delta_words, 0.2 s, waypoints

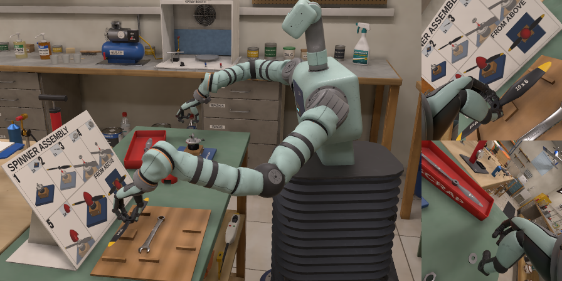R -103 626 1793, -1 100 0, -98 -1 19, 18, tips 13 18 91, 14 61 92, 6 36 62. L -219 619 1035, 0 100 0, 99 0 -14, 14, tips 13 -24 104, 20 -50 106, 5 -51 105. Base. Camera 683, 0 36 93, 100 1 0

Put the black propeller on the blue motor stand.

R right 10 down 25 away 13 tipright 1 close 1t500500500i500500500m500501499 L right 0 close 14t501487496i499507498m500507497 B500500500
